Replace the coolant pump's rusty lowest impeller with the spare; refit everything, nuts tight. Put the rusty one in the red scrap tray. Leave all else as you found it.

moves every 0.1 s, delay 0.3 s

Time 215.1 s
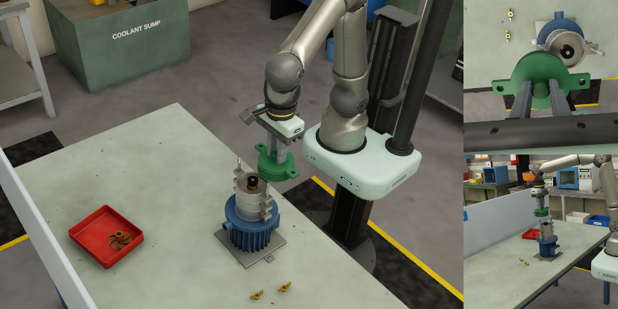C542 R523694463500600500439500580023e571624540

R494518505
R498513502
R499507500
R500502500
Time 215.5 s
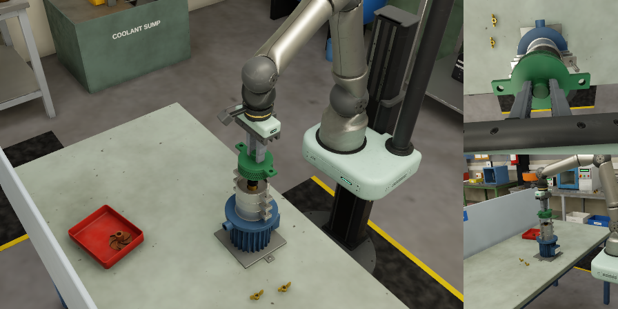C542 R515702469500600500439500580023e569625540

R500500500
R500500500
hold
hold
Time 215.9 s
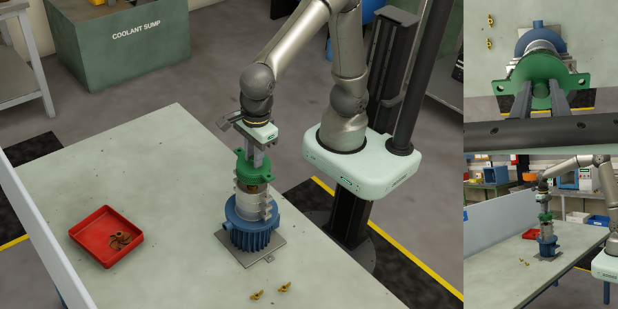C542 R515705470500600500440500580023e569625539

R500501500
R500503499
R500504499
R500504500
R500505501
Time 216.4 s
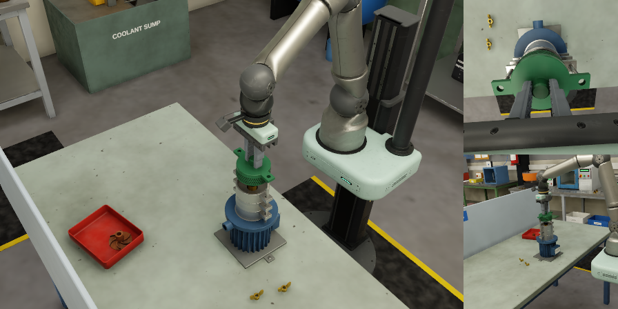C542 R515706469500600500440500580023e568625539

R500505500
R500505500
R500505500
R500504500
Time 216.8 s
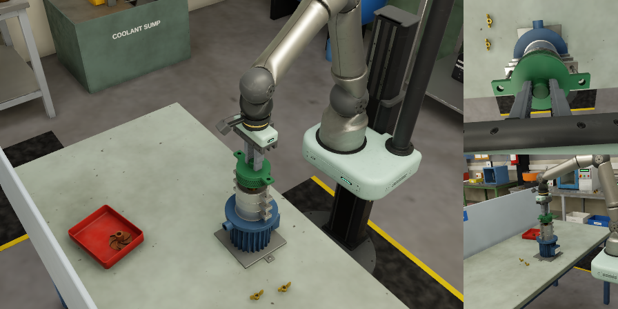C542 R515708469500600500440500580023e568625539

R500504500
R500505500
R500505500
R500505500
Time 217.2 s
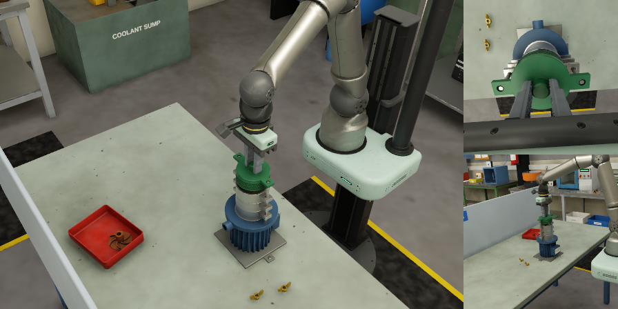C542 R515710469500600500440500580023e567625539

R500505500
R500505500
R500503500
hold
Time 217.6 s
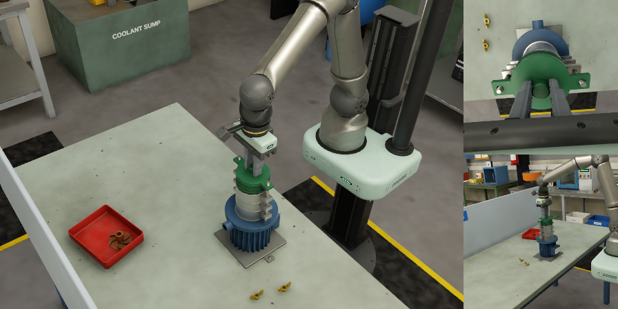C542 R515713469500600500440500580023e567626538

hold
R500501500500499500518
hold
R500501500500500500500
hold
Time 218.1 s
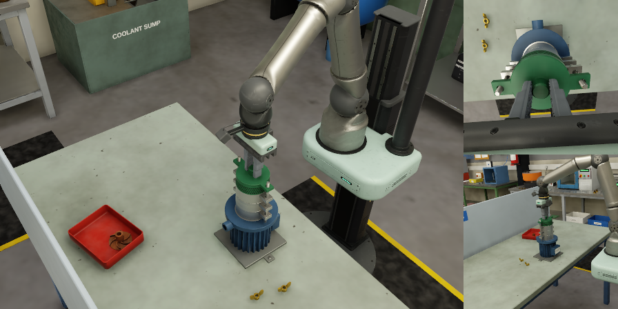C542 R515713469500600500439500580023e566626538

R500496500
R500490500
R501484496
R501480489500501500500
R502482477
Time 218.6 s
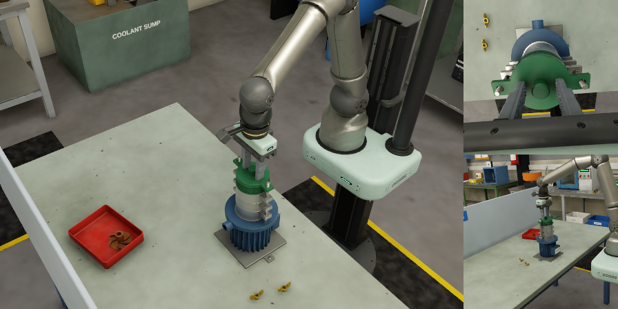C542 R515713469500600500439500579041e567626538

R502488465500501500500
R502500456500501500495
R503512450500501500500
R503524449500501500500
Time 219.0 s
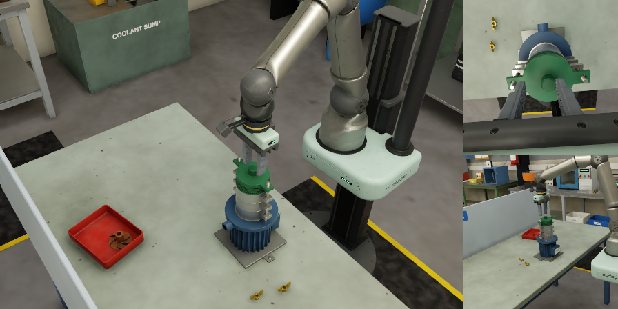C542 R515705464500600500440500580041e566626536

R503535453500501500500
R502544459499502500500
R502551465
R502555472499501501500
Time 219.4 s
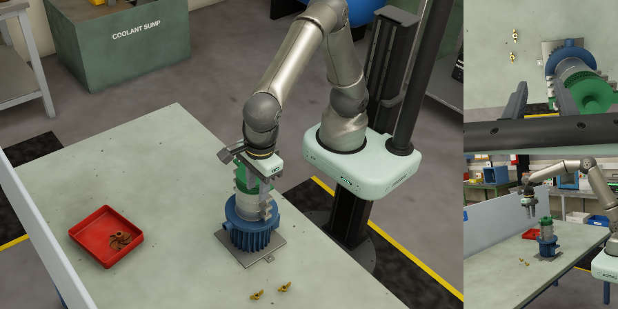C542 R517712441500600501441500581036e555636518

R501557479500501501500e486525475
R500556485500502500500
R500551490
R501545493499501500500
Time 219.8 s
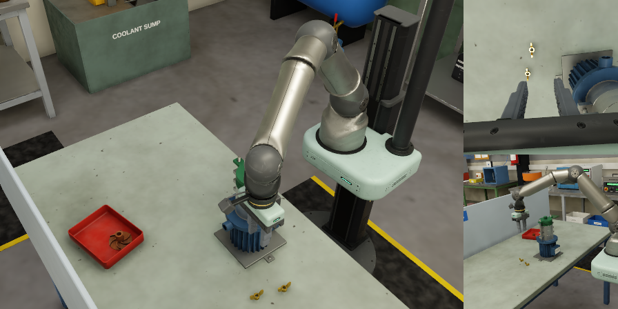C542 R518734427500600500443500582036e549648505

R500539496499501500500
R500533498500502500500
R500526499
R500519499
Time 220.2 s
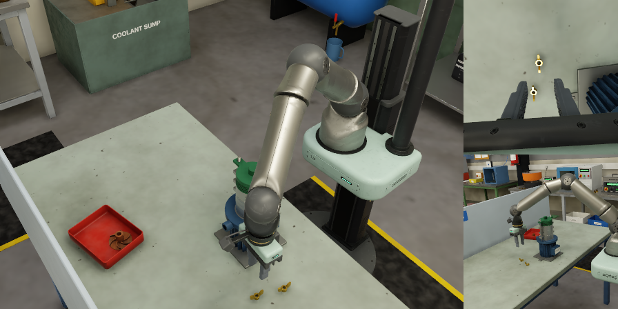C542 R518756422500600500445500583036e545657498

R500513500499501500500
R500507500
hold
hold
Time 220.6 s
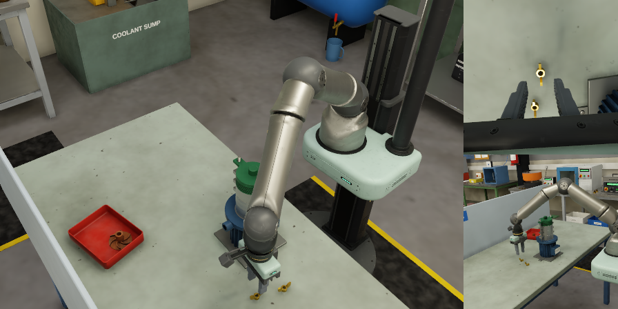C542 R518766422500600500446500584036e544661495

hold
R500505500
R500510500
R500516500
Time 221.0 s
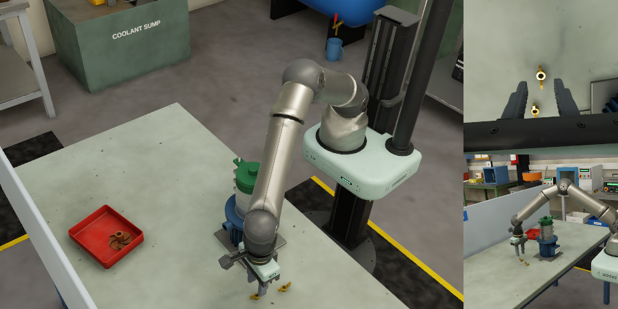C542 R518767422500600500447500585036e543661494

R501519500
R501518500
R500515501
R500510500
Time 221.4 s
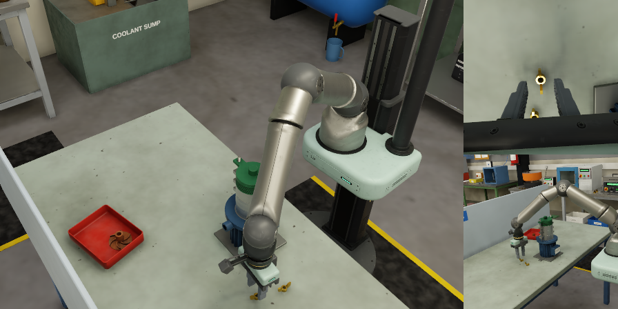C542 R518773422500600500447500585036e543663493

R500507500
hold
R500501500500501500464
R500500500
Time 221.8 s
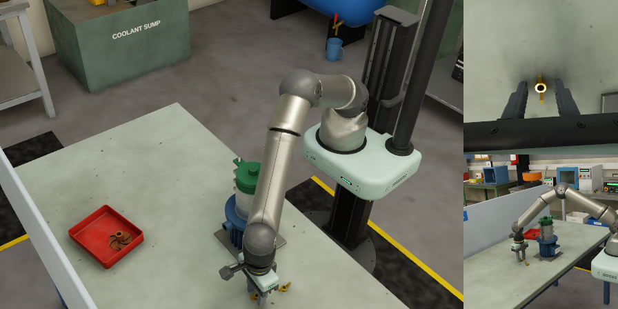C542 R518779422500600500447500585036e542666491

hold
hold
R500499500
R500493500
